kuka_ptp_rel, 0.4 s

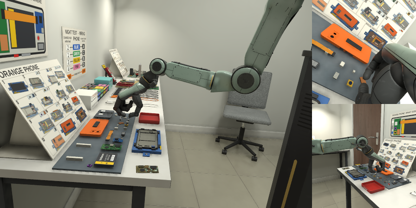R joints -40 7 90 10 -62 -16, 464 391 43, 0 0 -100, 58 82 0, 2, tips 22 41 129, 24 72 131, 8 53 90, -14 48 79. Torso joints 700. Base. Camera -387 771 376, 82 -50 -27, -50 -86 8

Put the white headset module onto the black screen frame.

PTP_REL {A1 6.35, A2 10.16, A3 -14.14, A4 4.60, A5 2.59, A6 -8.06}
